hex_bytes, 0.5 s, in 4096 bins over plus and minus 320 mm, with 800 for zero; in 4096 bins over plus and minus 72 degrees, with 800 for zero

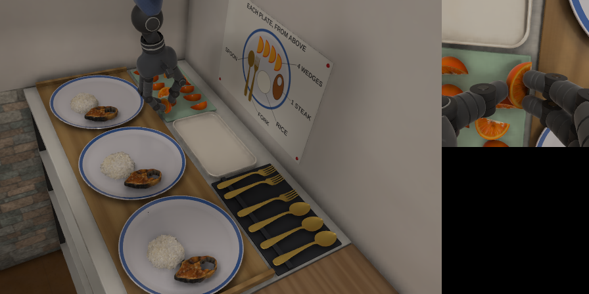R -74 711 990, 19 98 11, -85 22 -49, 15, tips 0 -19 177, 15 18 178, -15 19 178. Base. Camera 771, 8 66 75, 99 -12 0

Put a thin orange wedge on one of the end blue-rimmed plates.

9968267647FE84393CFF5800800800800800800800800800800800800
